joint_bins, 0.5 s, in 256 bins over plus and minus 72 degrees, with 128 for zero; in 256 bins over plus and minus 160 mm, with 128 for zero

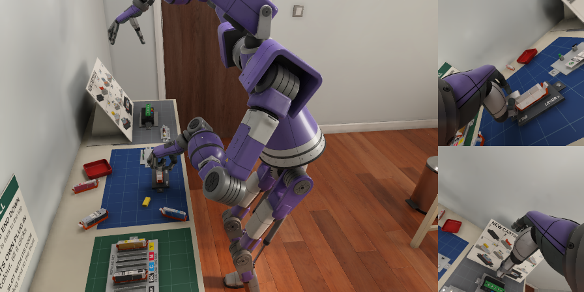R joints 10 117 22 104 103 -59 26, 480 -369 428, 0 0 -100, 100 0 0, 96, tips 15 -12 123, 21 106 124, 4 106 125, -13 107 122. L joints 51 26 -81 123 -16 -96 77, 383 17 61, 24 8 -97, -97 3 -24, 4, tips 18 -32 107, 19 -59 108, 6 -44 66, -10 -42 59. Torso joints 480. Base. Camera 360 1001 773, -16 -84 -52, -98 17 4

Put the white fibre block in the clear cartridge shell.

128 128 128 128 128 128 128 255 128 128 128 128 128 128 128 128 128 128 128 128 127 124 127 122 125 129 129 1 128 128 128 128 128 128 128 128 128 128 128 128 128 128 128 128
